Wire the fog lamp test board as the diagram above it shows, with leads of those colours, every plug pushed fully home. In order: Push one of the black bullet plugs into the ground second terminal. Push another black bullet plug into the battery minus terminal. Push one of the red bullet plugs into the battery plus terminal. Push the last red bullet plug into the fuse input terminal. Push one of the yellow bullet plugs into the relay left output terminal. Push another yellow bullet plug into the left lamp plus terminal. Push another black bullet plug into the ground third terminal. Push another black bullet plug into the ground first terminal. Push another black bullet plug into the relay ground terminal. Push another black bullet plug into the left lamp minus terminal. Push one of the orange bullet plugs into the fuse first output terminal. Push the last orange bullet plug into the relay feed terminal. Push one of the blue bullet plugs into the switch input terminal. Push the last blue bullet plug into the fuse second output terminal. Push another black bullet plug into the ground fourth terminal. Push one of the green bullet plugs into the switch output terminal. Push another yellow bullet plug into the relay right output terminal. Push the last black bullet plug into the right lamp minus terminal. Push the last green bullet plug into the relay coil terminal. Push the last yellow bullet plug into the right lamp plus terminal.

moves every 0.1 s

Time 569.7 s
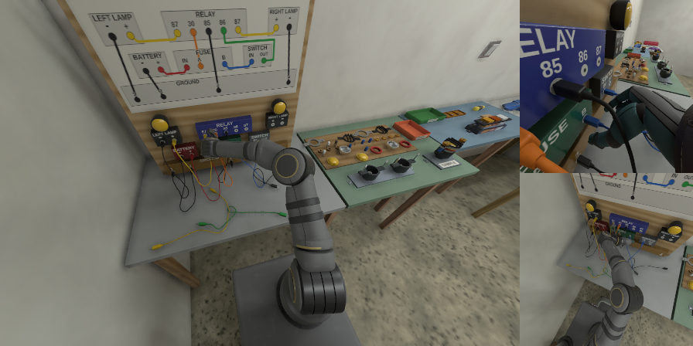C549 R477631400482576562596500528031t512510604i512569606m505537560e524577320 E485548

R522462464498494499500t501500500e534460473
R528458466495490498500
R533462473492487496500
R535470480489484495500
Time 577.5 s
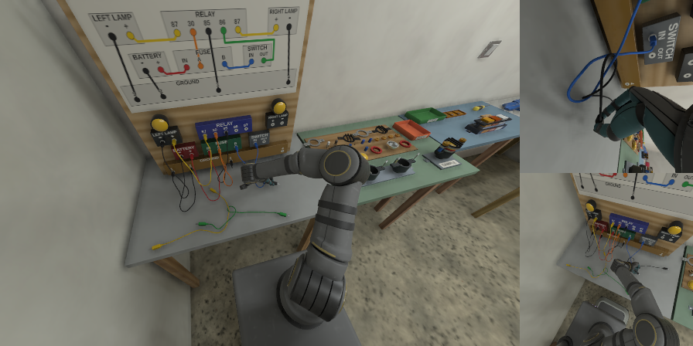C549 R517655373551586497506500600002t513527604i515546605m505537555e550571313 E485548

R508479510500479497500
R509486512500476497500m500501498
R510491513500475496500
R510494513501474496500e518493483
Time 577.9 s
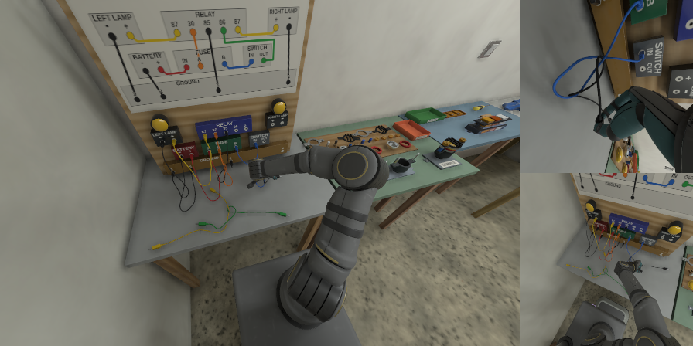C549 R520649377553584509482500598002t513527604i515546605m505538553e554566307 E485548

R511496513501474497500
R512497513501474497500
R512498514501474497500
R512498514502474497500
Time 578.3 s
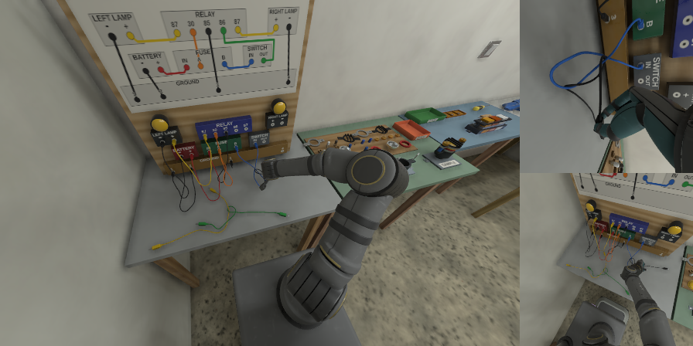C549 R523648382551582525455500589002t513527604i515546605m505538553e560564302 E485548

R512499514502475497500t503512497
R512500514502475498500
R512500514502475498500
R513501514503474498500
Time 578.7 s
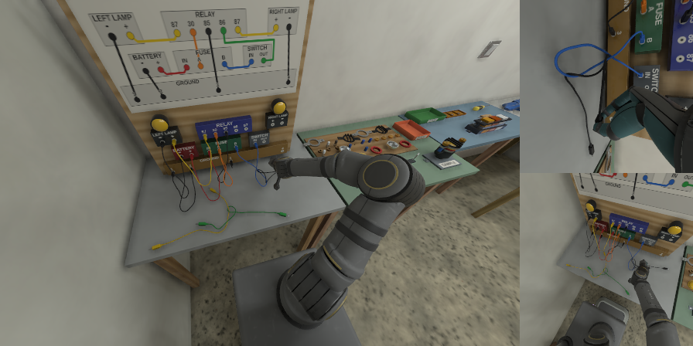C549 R526648387544580540432500574002t514527604i515546605m505538553e564565298 E485548

R513501514503474498500
R513501514503474498500
R513501515503475498500
R513501515503475498500
